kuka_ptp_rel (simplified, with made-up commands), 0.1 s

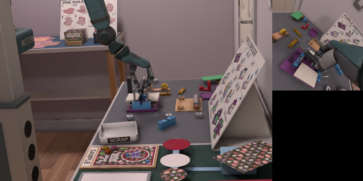R joints 83 50 117 -25 5, 140 -517 88, 5 -2 -100, 5 -100 3, 15, tips 16 30 124, 24 60 125, 7 60 125. Torso joints 755. Base. Camera -1507 -859 591, 93 21 -30, 19 -98 -8

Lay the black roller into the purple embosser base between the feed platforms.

PTP_REL {A1 0.10, A2 0.91, A3 -0.20, A4 -0.98, A5 0.38}
GRIP(0.3)
